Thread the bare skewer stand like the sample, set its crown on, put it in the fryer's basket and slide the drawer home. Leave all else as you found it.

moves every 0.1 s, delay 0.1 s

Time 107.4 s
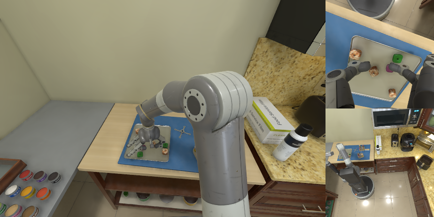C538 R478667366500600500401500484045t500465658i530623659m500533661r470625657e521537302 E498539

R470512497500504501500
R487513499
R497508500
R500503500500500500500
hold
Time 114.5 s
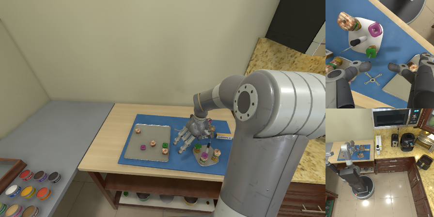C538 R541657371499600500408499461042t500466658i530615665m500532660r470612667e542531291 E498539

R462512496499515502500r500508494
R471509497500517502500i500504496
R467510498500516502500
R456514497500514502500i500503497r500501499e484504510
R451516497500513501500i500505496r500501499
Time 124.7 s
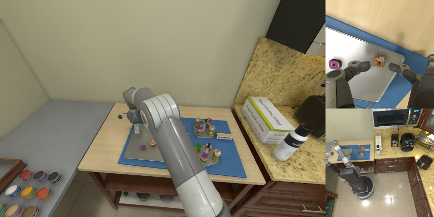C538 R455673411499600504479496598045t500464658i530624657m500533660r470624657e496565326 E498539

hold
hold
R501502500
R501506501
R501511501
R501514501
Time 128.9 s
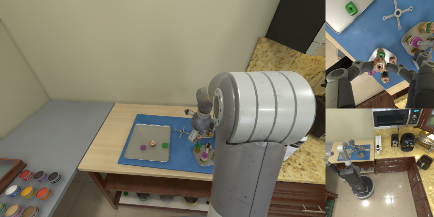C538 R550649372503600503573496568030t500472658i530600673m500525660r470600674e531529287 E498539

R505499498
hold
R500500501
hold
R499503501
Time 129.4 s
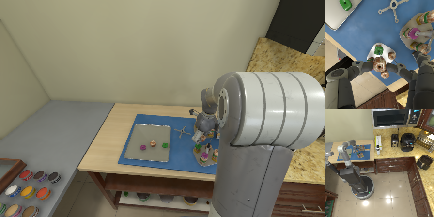C538 R554649370503600503575495566030t500472658i530600673m500525660r470600674e532529285 E498539

R497508504
R496513505
R497516504
R499515502
R500513500
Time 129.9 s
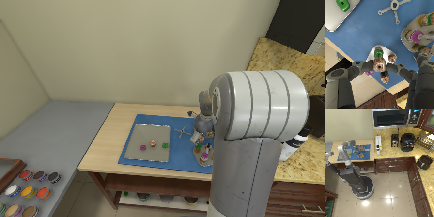C538 R552654372504600503575495566030t500472658i530600673m500525660r470600674e531530290 E498539

R500515500
R500520499
R500521500
R500516500
R500508500
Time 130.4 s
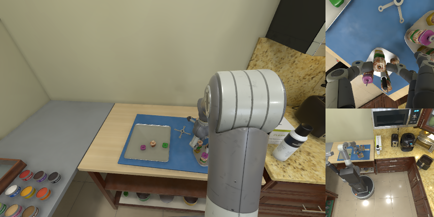C538 R552664372504600503575496566030t500472658i530600673m500525660r470600674e530533297 E498539

R500503499
hold
R500500500
hold
R500499500t500502499m500498499
R500498500t500501500m500499500
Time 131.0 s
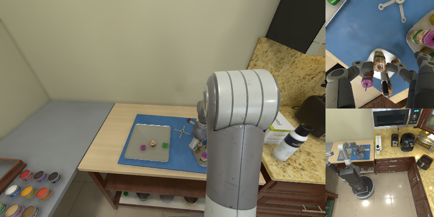C538 R552666372504600503575495566030t500472658i530600673m500525660r470600674e530533297 E498539

R500495500t500498500m500501500
R500491500t500497500m500503500
R496484501t500495500m500504499
R490475502500498501500t500494500i500507496m500506500r500507496
R478478504499493501500i500514491r500515491
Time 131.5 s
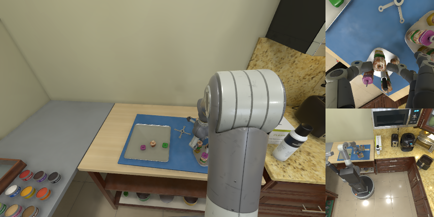C538 R551662372503600503575495566035t500470658i530600673m500528660r470600674e530532294 E498539

R465494506499489500500t500497500i500516490r500516490
R456509508499486500500i500514491r500514490
R453514509499484501500i500510493r500511491
R460512508499483501500i500508494r500509493
R473509505499483501500e490505510
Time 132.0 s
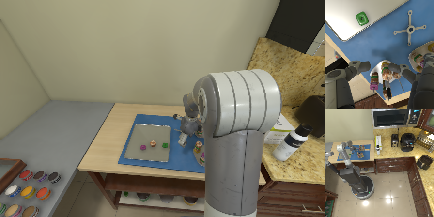C538 R533659376502600502559497580044t500465658i530619662m500533660r470618662e526532294 E498539

R473509505499483501500i500504497
R463512507499484501500
R454515508499485501500
R453516509500486501500i500501499
R463516506500489501500i500502498
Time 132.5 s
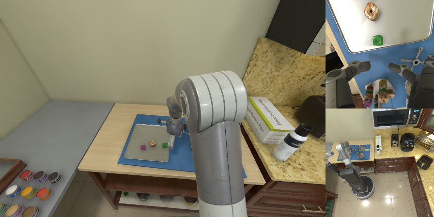C538 R513666380501600500532500595044t500465658i530623658m500533660r470624657e520536301 E498539

R480515503500494501500
R493512501
hold
R501501500500500500500
hold
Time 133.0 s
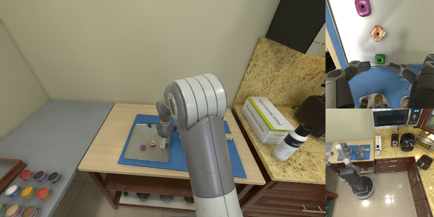C538 R502673381500600500521500598044t500465658i530623659m500533660r470624657e515540307 E498539

R500500500
R500501500
R501505500
R501510501
R501514500
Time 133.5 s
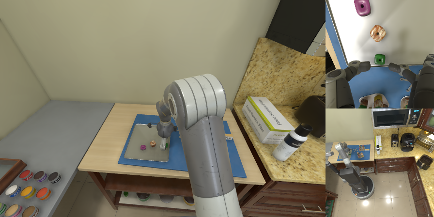C538 R502674382500600500521500598044t500465658i530623659m500533660r470624657e515541308 E498539

R501514500
R501510500
R500506501
R500502500
hold
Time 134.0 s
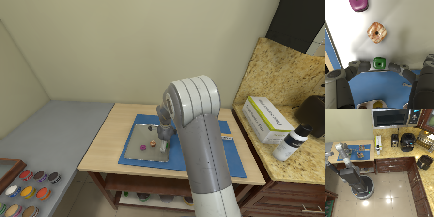C538 R502680382500600500521500598044t500465658i530623659m500533660r470624657e514543311 E498539

hold
hold
Rt500510500i500502498m500492500
Rt500514500m500488500
Rm500488500
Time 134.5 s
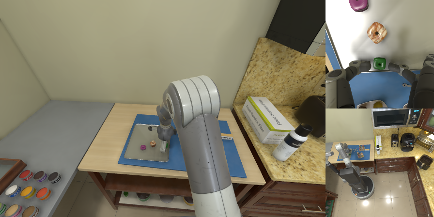C538 R503680382500600500521500598038t500468658i530622659m500530660r470624657e514543311 E498539

Rt500500499i500502498m500499499
Rt500500499i500499500m500497498r500495504
Rt500500498i500496504r500493506
Rt500502499i500494505m500496499r500493506
R500498500i500495504m500496499r500492506
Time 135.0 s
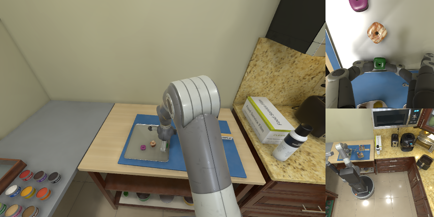C538 R503680382500600500521500598026t500474658i530618663m500523659r470620661e514543311 E498539

R500493500t500503499i500495504r500492506
R501486500i500496503m500496499r500492506
R505478500500497500500i500497502r500492505
R512470500500493500500r500493505
R521468499500489500500t500503499m500495498r500495503
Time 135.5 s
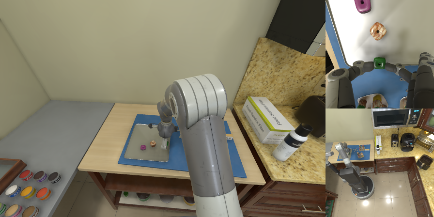C538 R505670382500600500516500599025t500474658i530611668m500523660r470607670e517539306 E498539

R529471499500485500500i500498501r500495502
R533475499500483500500i500497502r500498501
R534476499499483500500i500497502r500498501
R536475498499484500500i500496502r500497501
R538473498500485500500
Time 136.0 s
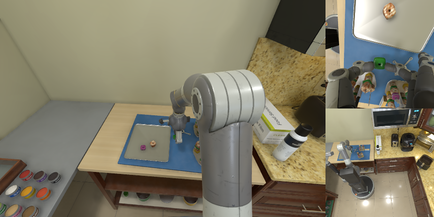C538 R521657381499600500488500599025t500474658i530608670m500522660r470603672e526534299 E498539

R537473499500485499500
R533477499500484499500t500504498i500496502
R526485499499483499500
R519493499499483500500i500496502
R521500500500483500500
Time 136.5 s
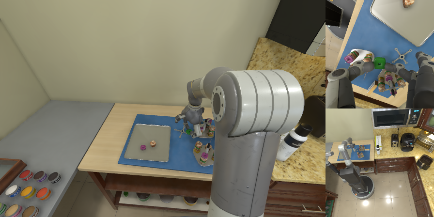C538 R538645380500600500459500591025t500474658i530603673m500523660r470600673e533531292 E498539

R533504499500484500500
R543505498500485499500
R547506498500485499500
R544505498500485500500
R541505499500485500500
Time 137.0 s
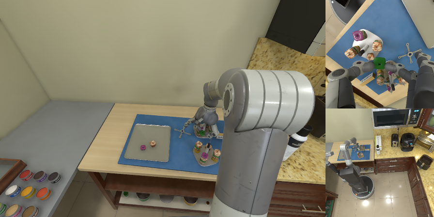C538 R558648379500600500433500574025t500474658i530601673m500523660r470600673e538532294 E498539

R534504499500486499500
R523503499500490499500
R511501499500495499500
R504500500
hold
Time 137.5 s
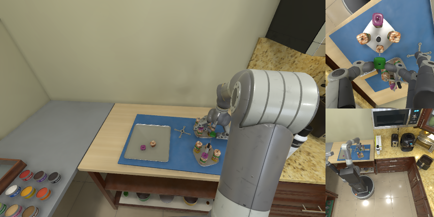C538 R572649378500600500420500561025t500474658i530601673m500523660r470600673e543533296 E498539

R500500500500500500500
hold
hold
R497505498
R496511495
R496515496
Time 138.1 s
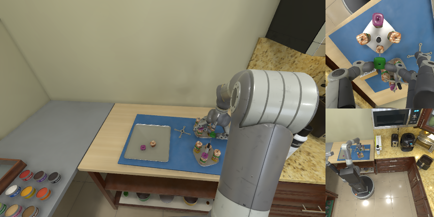C538 R571651378500600500420500560025t500474658i530601673m500523660r470600673e543533296 E498539

R498515498
R499514499
R500514499
R500519500
R500526500
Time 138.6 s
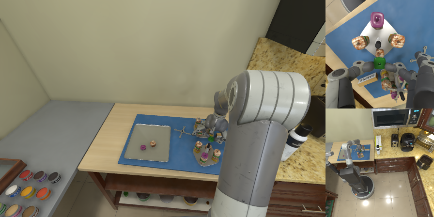C538 R570659377500600500420500561025t500474658i530601673m500523660r470600673e544534299 E498539

R500529500
R500527500
R500520500e499507511
R500512500
R500505500
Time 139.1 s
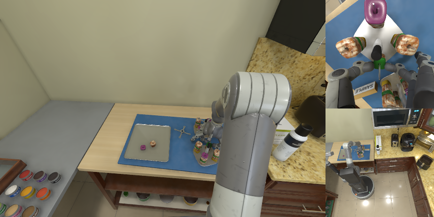C538 R570672377500600499420500561025t500474658i530601673m500523660r470600673e545538307 E498539

hold
hold
hold
R500499500t500502499i500499500m500496498
R500497500t500501500m500499500
R500493500t500499500i500501500m500501500
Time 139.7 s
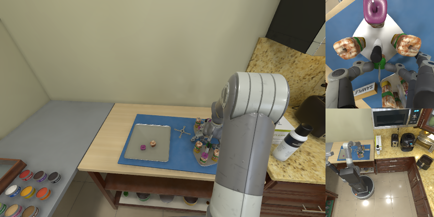C538 R570673377500600500420500561025t500474658i530600673m500523660r470600673e545539307 E498539

R500486499t500498500i500501500m500502500
R499472500t500496500m500504500
R495460500t500491500i500507496m500509500r500508496
R481458501500501501500t500491500i500515490m500509500r500514492
R466464502500503501500i500516489r500516490
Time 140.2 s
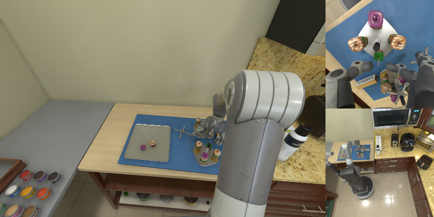C538 R568659377500600500421500561035t500469658i530604672m500528660r470603672e543535300 E498539

R454476504500504500500t500497500i500515489r500515490
R448485504500505500500i500510492r500512491
R446490503500504501500i500507494
R446490503500504501500r500504497
R447491504500505501500r500504496
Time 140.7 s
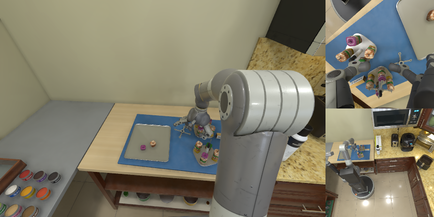C538 R542648379499600501426499567045t500465658i530623658m500533660r470621660e536531292 E498539

R448494504500505501500i500502499r500503497
R450507504501505501500
R451520503501505501500
R452527503500504501500i500499501
R452527503500504501500
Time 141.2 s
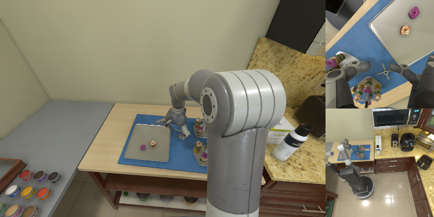C538 R512653381499600502433498574045t500465658i530625656m500533660r470624657e527533297 E498539

R452526503501504501500
R452526503502504501500
R454526503501504502500
R457526502501504502500
R472523502501503501500
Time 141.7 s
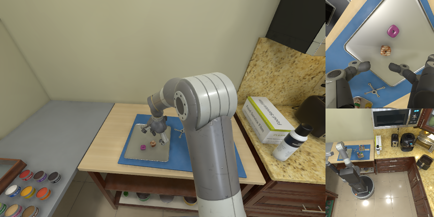C538 R488666383498600502439497579045t500465658i530625657m500533660r470624657e518538305 E498539

R488518500
R498510500
hold
hold
hold
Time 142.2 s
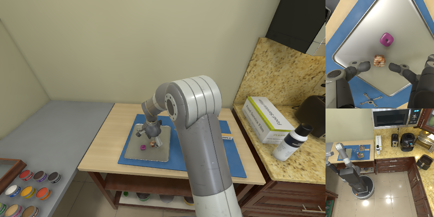C538 R483673383497600503440496580045t500465658i530625657m500533660r470624657e514542309 E498539

hold
hold
R500503501
R500506501e495503502
R501511501
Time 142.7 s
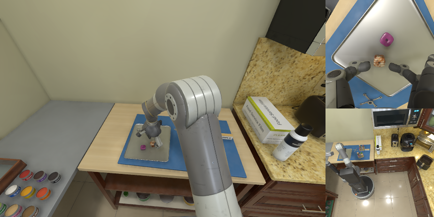C538 R483673384497600503440496580045t500465658i530625657m500533660r470624657e514542310 E498539

R500513500
R501511501
R501508501
hold
R500501499
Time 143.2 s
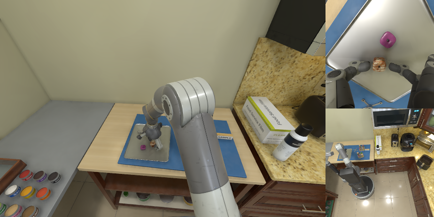C538 R483679384497600503440496580045t500465658i530625657m500533660r470624657e512545312 E498539

hold
hold
Rt500502500m500496500
Rt500510500m500488500
Rt500512500
Rt500506500m500496500
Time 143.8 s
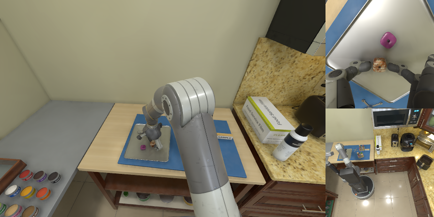C538 R483679384497600503440496580035t500469658i530625657m500527660r470624657e512545312 E498539

Rt500501499i500498501m500499499r500498502
Rt500500498i500494505m500497497r500493506
R500499500i500492506
R500492500t500503499i500492506m500495498r500492506
R503484500i500492506m500496499r500492506
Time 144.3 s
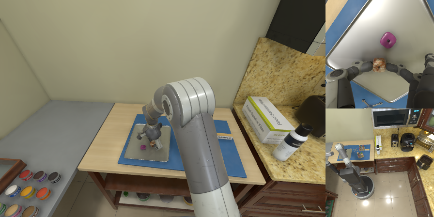C538 R483678384497600503440496580031t500471657i530619662m500525659r470619662e512545312 E498539

R515476499500499500500i500492505r500492506
R529472499500497500500i500492505r500492505
R541477498500496500500t500503499i500492505r500492505
R548484498500496500500i500493504m500495499r500493504
R550488498499496500500i500494504r500493504
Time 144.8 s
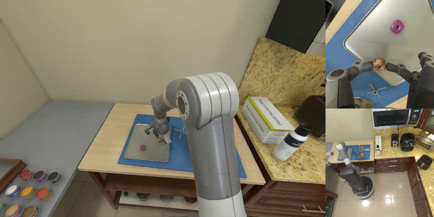C538 R497666383497600504437495577030t500472658i530607669m500525659r470607670e519538305 E498539

R551488497499496500500i500494504r500494503
R551488497500496499500
R551488497500496499500
R550488498499495500500
R550488498499494500500
